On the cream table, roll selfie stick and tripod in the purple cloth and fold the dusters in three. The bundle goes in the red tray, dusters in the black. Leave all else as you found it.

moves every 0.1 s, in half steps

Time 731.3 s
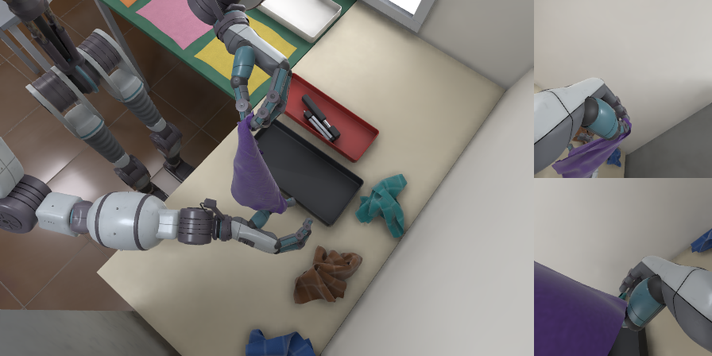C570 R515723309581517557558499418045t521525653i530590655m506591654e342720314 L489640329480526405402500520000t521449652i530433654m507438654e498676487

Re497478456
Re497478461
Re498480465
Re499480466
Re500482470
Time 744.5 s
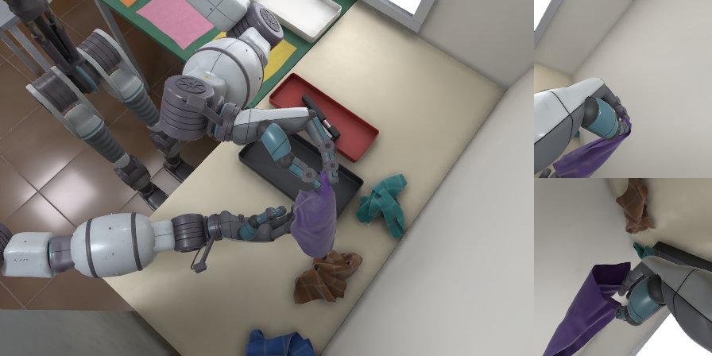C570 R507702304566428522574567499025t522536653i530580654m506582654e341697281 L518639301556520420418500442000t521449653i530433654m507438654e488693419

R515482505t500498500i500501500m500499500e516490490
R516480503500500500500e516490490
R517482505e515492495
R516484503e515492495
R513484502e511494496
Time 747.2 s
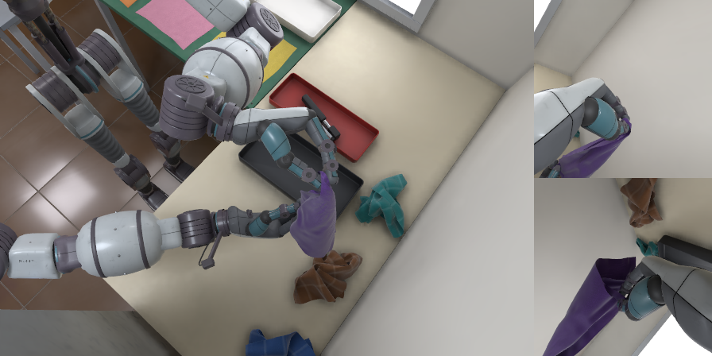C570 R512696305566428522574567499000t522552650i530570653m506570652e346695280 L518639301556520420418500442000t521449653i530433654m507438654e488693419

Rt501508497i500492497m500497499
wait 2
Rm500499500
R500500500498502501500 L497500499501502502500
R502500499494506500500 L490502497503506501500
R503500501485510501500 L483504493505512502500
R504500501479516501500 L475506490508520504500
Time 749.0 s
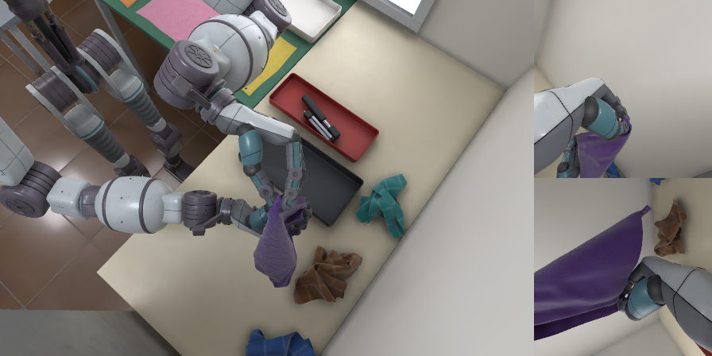C570 R515697305576441527562554444000t522552650i530570653m506568652e346725328 L500643293514540409401501485000t521449652i530433654m507438654e493689428

R506500498475518500500 L481506507509520501500
R504500499475514500500 L486502515506518500500
R505498496475514500500 L488502521506516500500
R504500494475514500500 L491502522506516500500
R506498498475514500500 L491502522506516500500
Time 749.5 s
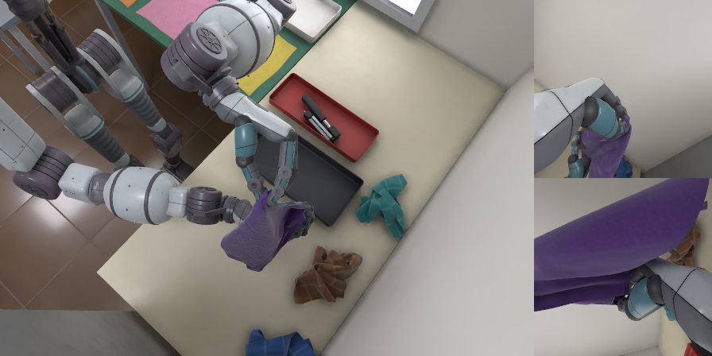C570 R516697305580448529553540425000t522552650i530570653m506568652e350728339 L495644297500546411400501501000t521449652i530433654m507438654e497687435

R503496497475512500500 L491502522506516500500e520482539
R503498497475512500500 L489500523506516500500
R504498494474512499500 L489500523506516500500
R505498496474514499500 L489502523506516500500
R505498496475514500500 L491502522506516498500
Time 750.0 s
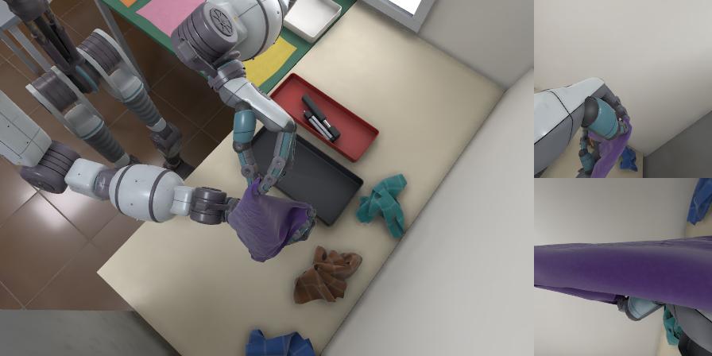C570 R517697303584455531544521413000t522552650i530570653m506568652e353729343 L492645303488551415401501514000t521449652i530433654m507438654e501683444

R504500499475514500500 L491502522506518498500
R503498497475512500500 L491502522506518500500
R505498496475512500500 L488502521506516500500
R504498494473512501500 L488502521506514500500
R504498494473512501500 L489502523506514498500
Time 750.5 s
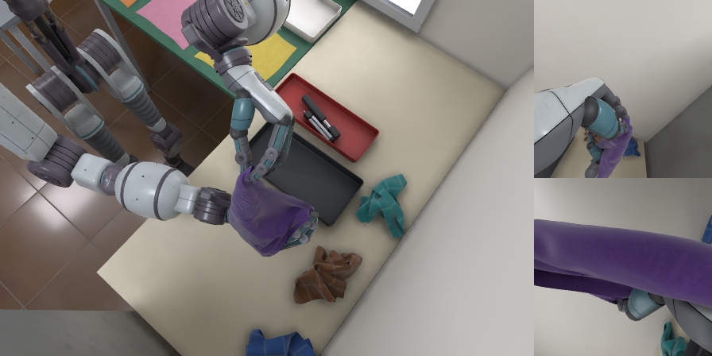C570 R519697303588463531533501406000t522552650i530570653m506568652e356729347 L489646308477555420404501528000t521449652i530433654m507438654e503679453

R502498495473510501500 L494504525505514496500
R503496497475508500500 L497508529502512495500
R502496495473506501500 L501510532502510493500e504482554
R502494493473506503500 L503512533501510491500
R503494490473504503500 L503510533499508490500
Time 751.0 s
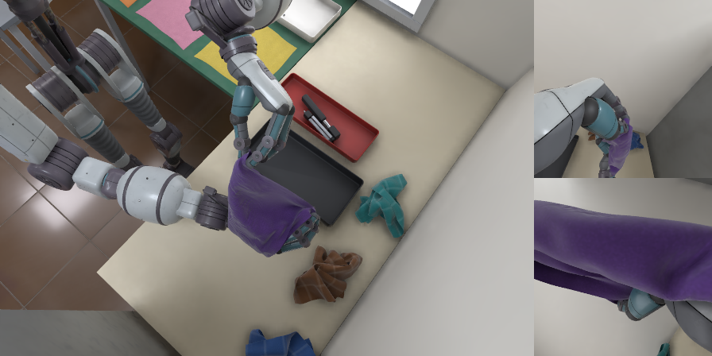C570 R519696301590472532526478406000t522552650i530570653m506568652e357728344 L488648316473559424407505537000t521449652i530433654m507438654e505675465

R504496492473504503500 L503514533499508490500
R504494492472504504500 L503512533499508490500m500505498
R502494493474504505500 L505510532499508490500
R502494493473504503500 L503512533499508490500
R502494493473504503500 L503512533500508489500
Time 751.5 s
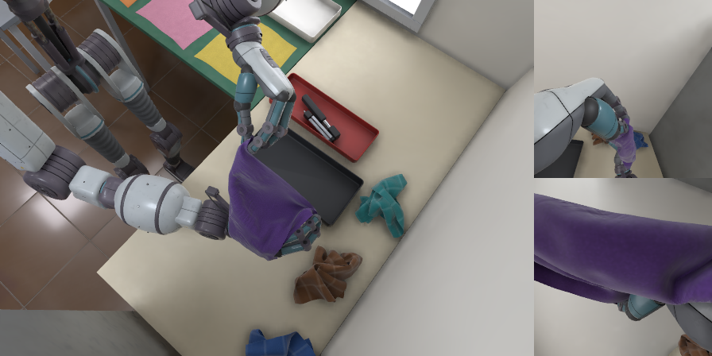C570 R520696300592482534524458412000t521552650i530570653m506568652e357727337 L489651324473560425411514543000t521449652i530433654m506438654e503672479

R502494493472504504500 L503514533501508491500
R502496493473504503500 L505512532499508492500
R502496495473504503500 L503512533499508490500
R502494495473504503500 L504512535499508490500e493470558
R502492493472504506500 L504512535500508489500e494466555
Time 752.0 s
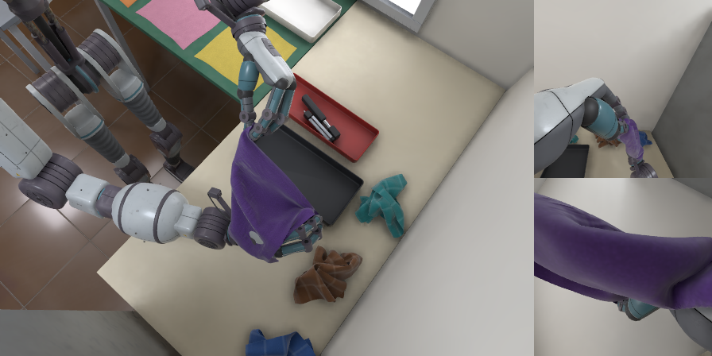C570 R521695298594493533522439424000t521552650i530570653m506568652e357725331 L490654332474563427416522549000t521449652i530433654m506438654e501666493

R502496493476504504500 L504512530501506491500e491470548
R502494495482502502500 L502506523500506494500e492476537
R501498497488502502500 L501504515499504496500e494484525
hold
hold
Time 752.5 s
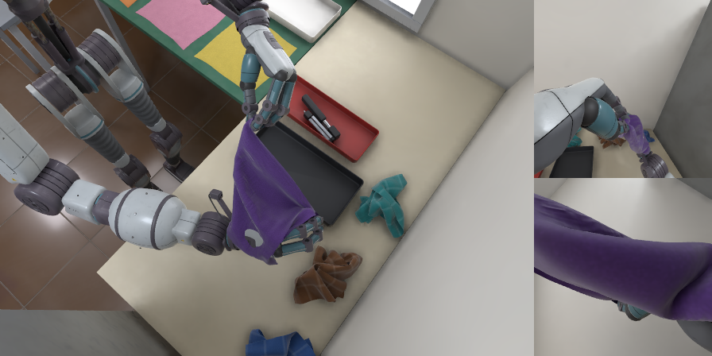C570 R521695297595500531522429433000t521552650i530570653m506568652e356724327 L491657338474564428419526552000t521449652i530433654m506438654e499661501

hold
hold
hold
hold
R498498501494502500500 L503502503499500498500
R496496501488504502500 L507506508
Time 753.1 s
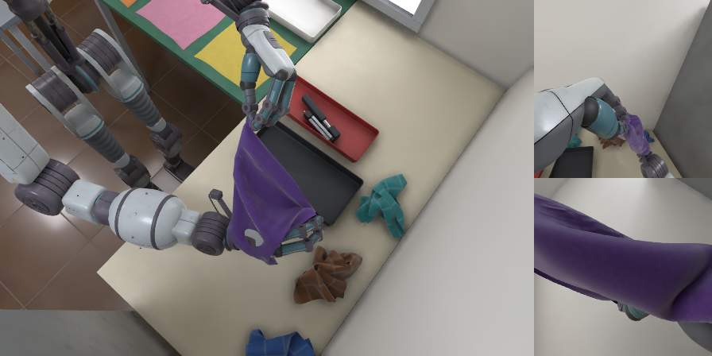C570 R521694297595500531522428434000t521552650i530570653m506568652e356724327 L491656338474564428419527552000t521449652i530433654m506438654e499661501

R494492502482506502500 L513512512501498496500
R492490503478508504500 L516514516500496494500
R491490503473510503500 L518518515500496494500
R489490504473512503500 L519518517500498494500
R489490504473512503500 L521516516500498494500
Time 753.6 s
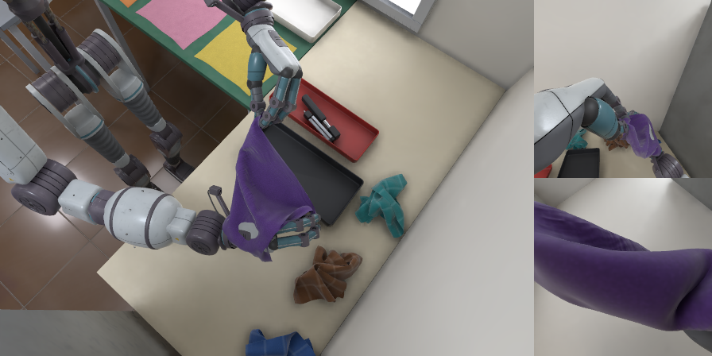C570 R519692297597508522519417447000t521553650i530570653m506568652e354724327 L495660341479565427419530551000t521449652i530433654m506438654e497660506

R489490506474510505500 L521516516500496494500
R491490505473510503500 L520516514500496494500
R491490503473510503500t502508498 L518516515500496494500
R491492503473510503500 L518518515500498494500
R491490503474510505500i499492498m500499500 L519516517500498494500
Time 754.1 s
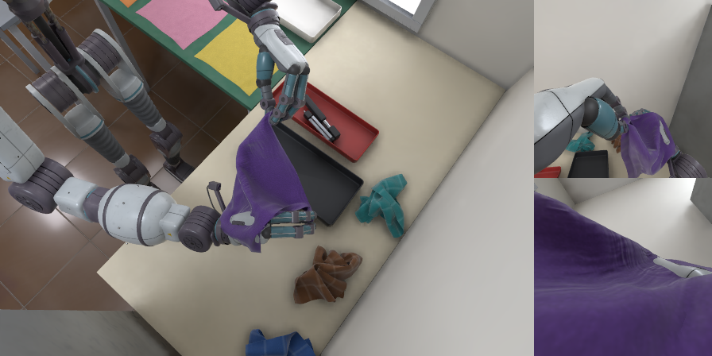C570 R516690298598515510518408466000t521553650i530570653m506568652e351725328 L500664345484566426420535548000t521449652i530433654m506438654e494658511

R489492506474510505500t502508497i499491497 L519516517500496494500
R489490504473510503500m500498499 L519516517500496494500
R489490504473510503500t502509497i500490497 L518518515500498494500
R491490503473510503500 L518516515500498494500e491490518
R492492503474510505500m500498500 L520516514500496494500e491492516
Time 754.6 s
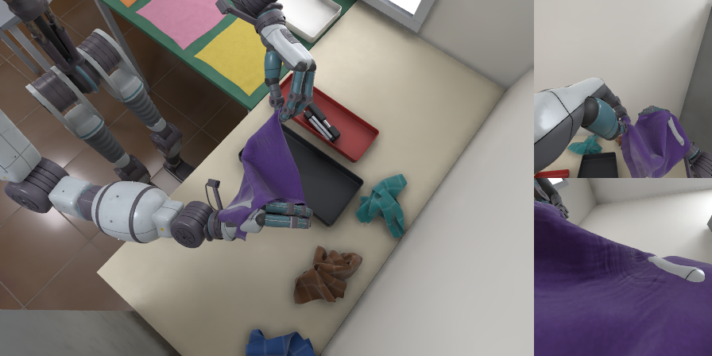C570 R514688298598519497519403486000t521552651i530569654m506567652e348726329 L505668349490567426421539547000t521449652i530433654m506438654e491657516

R491492503474510505500 L520516514500496494500e491494516
R486488503475510509500t502510497m500498500 L520514514500496494500
R482488504479510514500i500490496m500498499 L519514510502496493500
R479478501483512519500t502511496 L517508507501496491500
R475476500486512522500m500498499 L517504505503496490500
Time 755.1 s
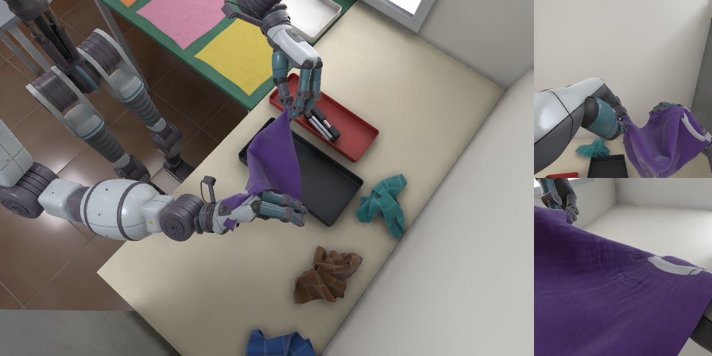C570 R511685298596525485525403502000t521553651i530569654m506566653e343724324 L510671352496567426422544544000t521449652i530433654m506438654e490656519

R472476499489512523500 L518504504503496490500
R473474501489512523500e466462415 L518502504503496490500
R475474500488512526500e471454406 L518504504503496490500
R475474500488514526500e479448405 L518504504503496490500
R475474500488512526500e488446413 L518504504503496490500
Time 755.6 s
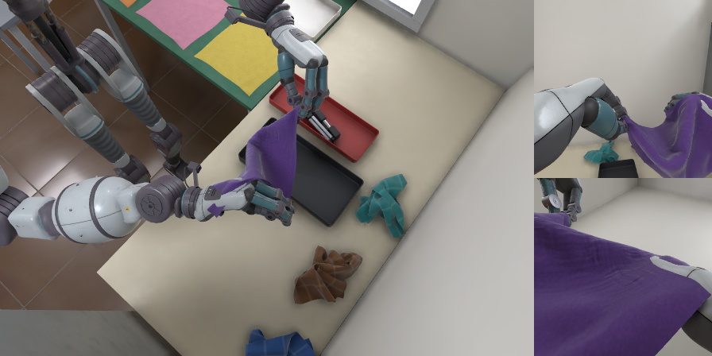C570 R504680298586541470545411508000t521553651i531569654m506566652e335715304 L514672353504569428424549543000t521449652i530433654m506438654e489657519

R473476501488512526500e494446422 L518506504504496492500
R473478501488512526500e501448430 L518504504504496492500
R475476500490512525500 L518504504503496490500
R481482500492510520500 L514504504
R485486499493508515500 L511502502501498496500
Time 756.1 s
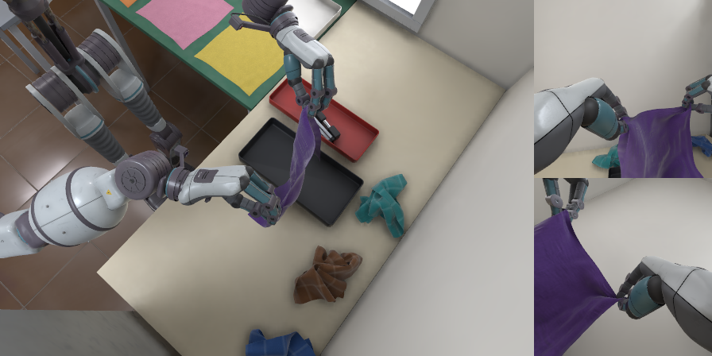C570 R496674297571555456565424510000t521554651i531569654m506566652e336703288 L520674354512570430427554542000t521449652i530433654m506438654e489658519

R492494501 L505500502501498497500
hold
R500500500501500502500 L500500500
hold
hold
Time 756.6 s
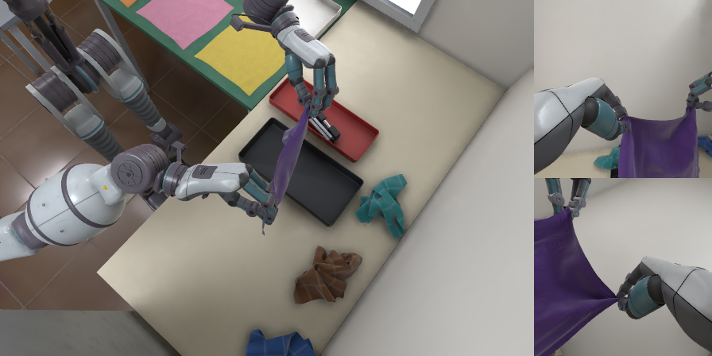C570 R495674297568557453568428510000t521554651i531569654m506566652e336701286 L521674355513571430427554542000t521449652i530433654m506438654e489658518

hold
hold
L499498503
L497498503
hold
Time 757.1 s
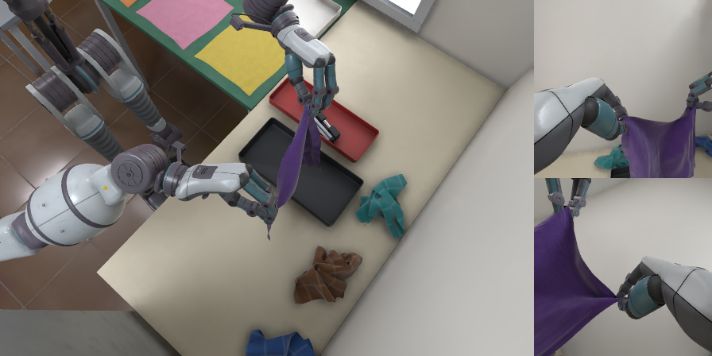C570 R495674297568557454568428510000t521554651i531569654m506566652e336701286 L520673355513571430427554542000t521449652i530433654m506438654e489658519

hold
hold
hold
hold
hold
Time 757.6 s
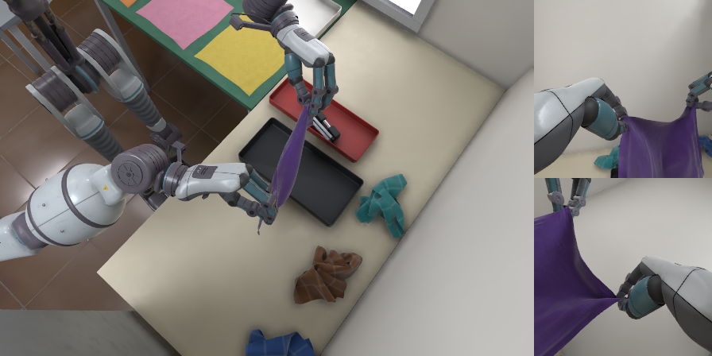C570 R495674297568557454568428510000t521554651i531569654m506566652e336702286 L520673355513571430427554542000t521449652i530433654m506438654e489658519

hold
hold
hold
hold
hold
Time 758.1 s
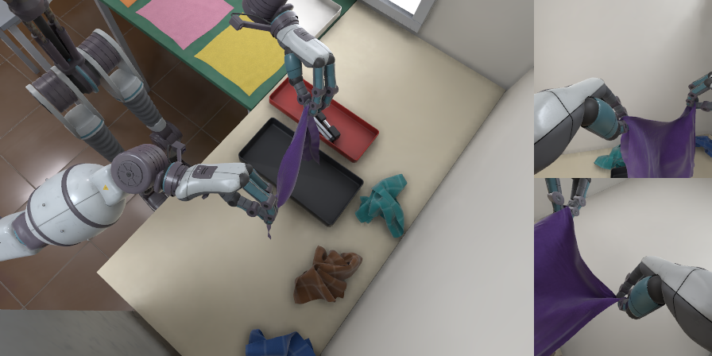C570 R495674297568557454568428510000t521554651i531569654m506566652e336702286 L520673355513571430427554542000t521449652i530433654m506438654e489658519

hold
hold
hold
hold
hold
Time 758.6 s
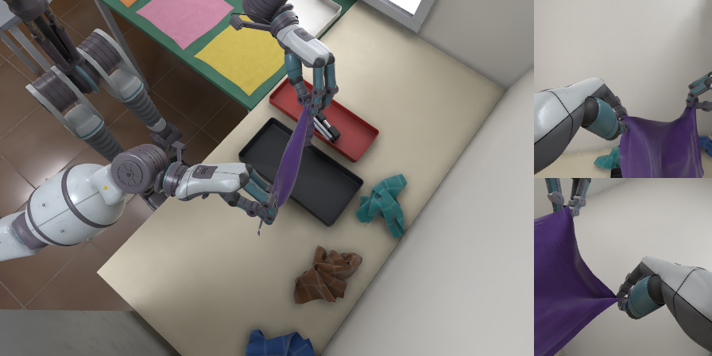C570 R495674297568557454568428510000t521554651i531569654m506566652e336702286 L520673355513571430427554542000t521449652i530433654m506438654e489658519

hold
hold
hold
hold
hold
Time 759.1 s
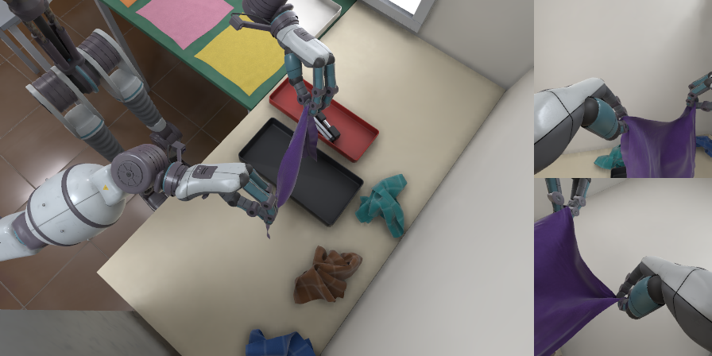C570 R495674297568557454568428510000t521554651i531569654m506566652e336702286 L520673355513571430427554542000t521449652i530433654m506438654e489658519

hold
hold
hold
hold
hold
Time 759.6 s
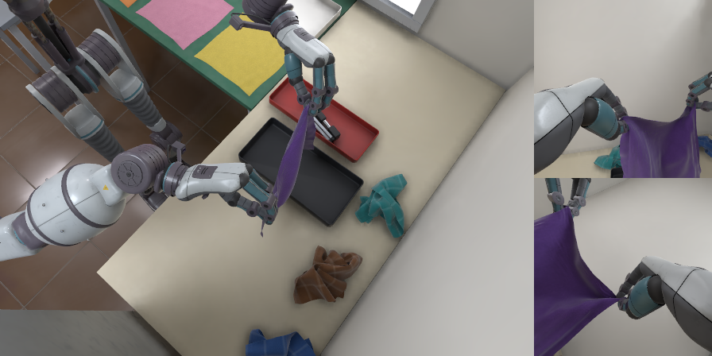C570 R495674297568557454568428510000t521554651i531569654m506566652e336702286 L520673355513571430427554542000t521449652i530433654m506438654e489658519

hold
hold
hold
hold
hold
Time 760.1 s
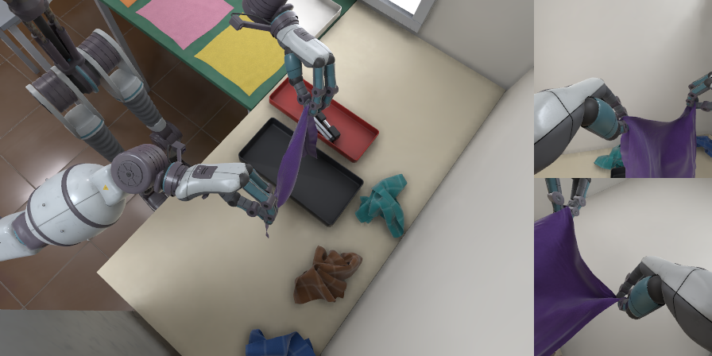C570 R495674297568557454568428510000t521554651i531569654m506566652e336702286 L520673355513571430427554542000t521449652i530433654m506438654e489658519

hold
hold
hold
hold
hold
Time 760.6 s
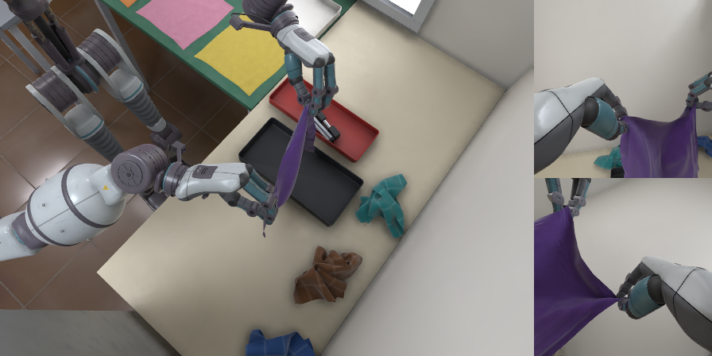C570 R495674297568557454568428510000t521554651i531569654m506566652e336702286 L520673355513571430427554542000t521449652i530433654m506438654e489658519

hold
hold
hold
hold
hold
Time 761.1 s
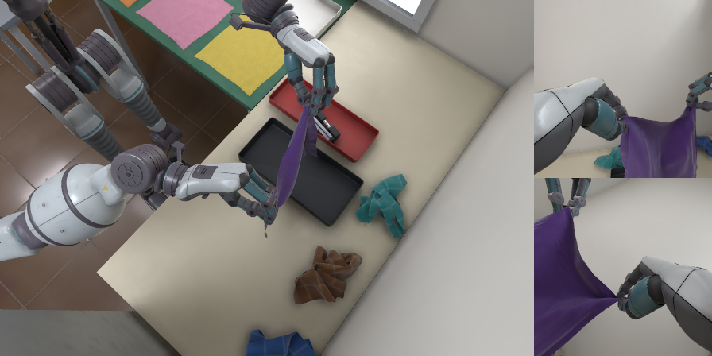C570 R495674297568557454568428510000t521554651i531569654m506566652e336702286 L520673355513571430427554542000t521449652i530433654m506438654e489658519

hold
R494500494503504501500 L497500492500502500500
R486500486504506501500 L494502483502502499500
R477500478509510501500 L491502474504504499500
R470502470511514502500 L488500466506504498500
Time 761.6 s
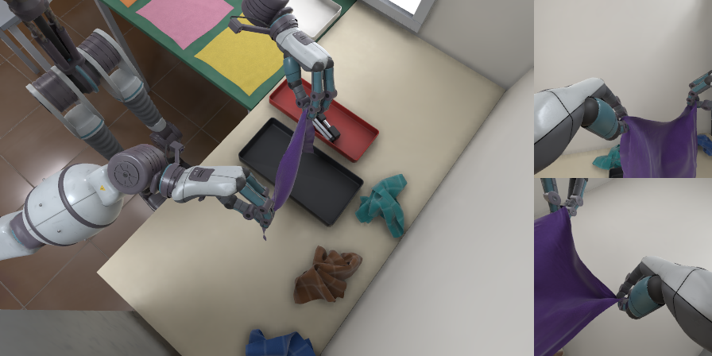C570 R492674295566559453569428505000t521554651i531569654m506566652e335702287 L519674352512571431428554543000t521449652i530433654m506438654e490660516

R467500467512514504500 L487500462506504498500
R467500467512514504500e483494495 L487502462506504498500
R469500466512514504500 L487502462506504498500
R468500465512516504500 L487500464506504498500
R467500467512516504500 L485500465506504500500
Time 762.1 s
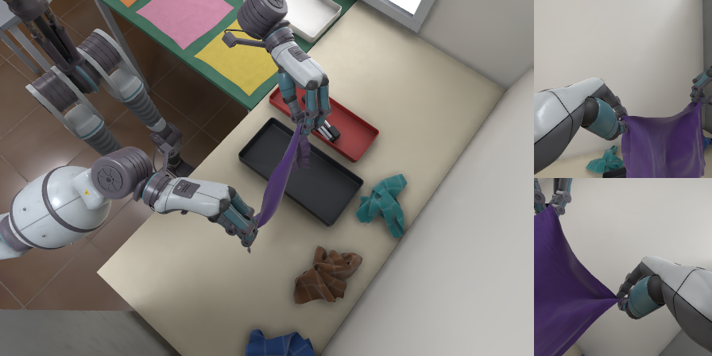C570 R484674286558566452571430489000t521554651i531569654m506566652e330702286 L516674343511575434430553548000t521449652i530433654m506438654e494665506

R468500469512514504500 L485502465506504500500e520510459
R467500467512514504500 L485500463506504498500
R468502465514514504500 L487502462506504498500
R468500465514516504500 L487500462506504498500
R467500467512516504500e490492495 L487502464506504498500
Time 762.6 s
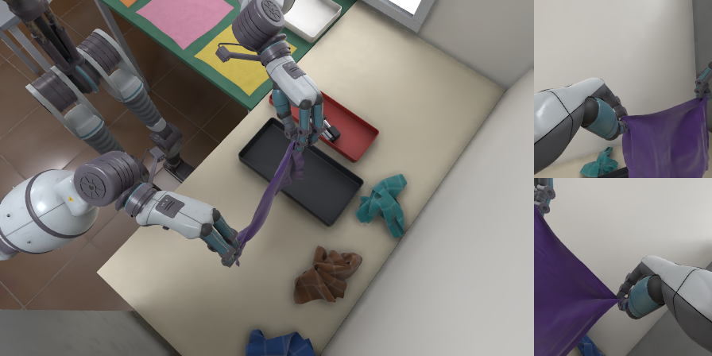C570 R476675279551573454571434474000t521554651i531569654m506566652e327702286 L513675335510578438432551553000t521449652i530433654m506438654e498669495

R468500469512516504500 L485502465506504498500
R467500467512514504500 L487502462506504498500
R468502465512514504500 L487502462506506500500
R468502465512514504500 L487502462506506500500
R468500465512516504500 L487500464506504498500
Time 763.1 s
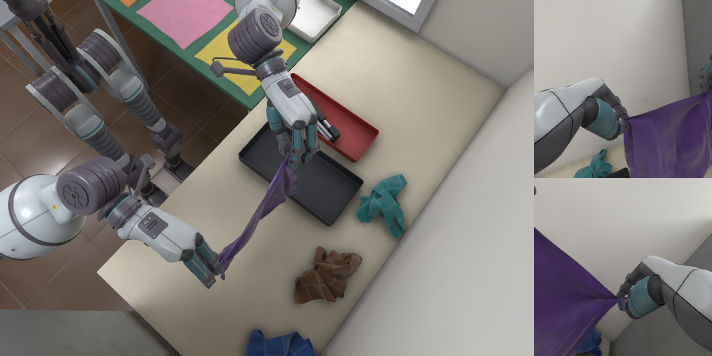C570 R467675269542580457568441457000t521554651i531569654m506566652e324700285 L509675325508581442435549559000t521449652i530433654m506438654e501672484

R468502469512514504500 L485502465506504498500
R474500473510512505500 L488500472
R480500479508510504500 L493498479502502499500e510498475
R490500489 L496500489e506496487
hold
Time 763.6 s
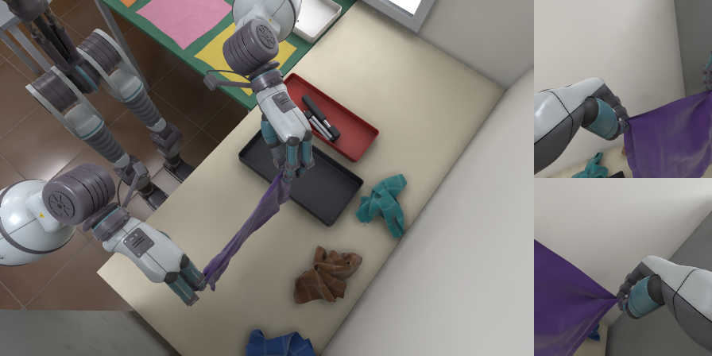C570 R461676263536584460565447446000t521554651i531569654m505566653e323700285 L506676318507583444437547562000t521449652i530433654m506438654e503673476

R500498500
hold
hold
hold
L500500500
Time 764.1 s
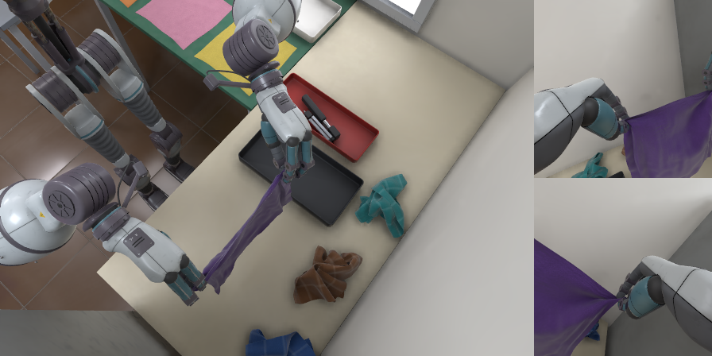C570 R461676263535584459565447446000t521554651i531569654m505566653e323699285 L506676318508583444437547562000t521449652i530433654m506438654e503673476

hold
hold
hold
hold
hold
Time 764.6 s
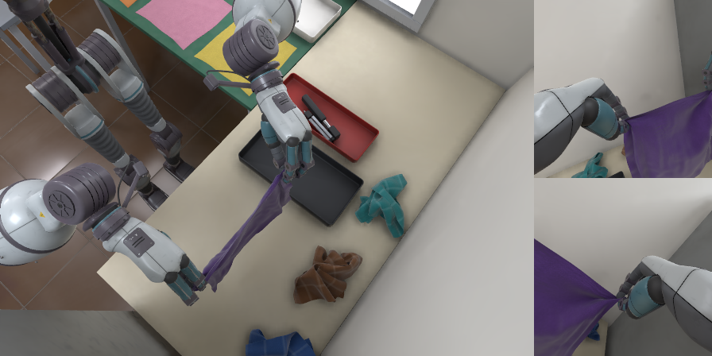C570 R461676263535584459565447446000t521554651i531569654m505566653e323699285 L506676318508583444437547562000t521449652i530433654m506438654e503673476

hold
hold
hold
hold
hold
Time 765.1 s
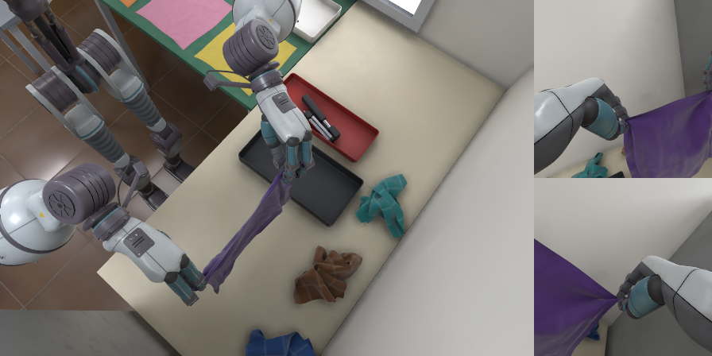C570 R461676263535584459565447446000t521554651i531569654m505566653e323699285 L506676318508583444437547562000t521449652i530433654m506438654e503673476

hold
hold
hold
hold
hold
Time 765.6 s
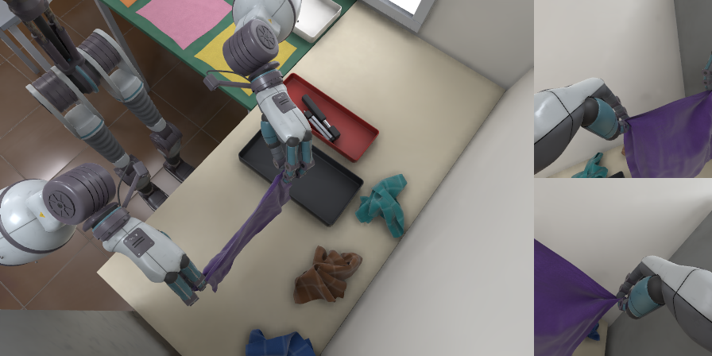C570 R461676263535584459565447446000t521554651i531569654m505566653e323699285 L506676318508583444437547562000t521449652i530433654m506438654e503673476

R503508497 L504508499
R506516494 L507516495
R511528490 L512526492
R514532486e497504503 L514532486
R518536485 L518538485
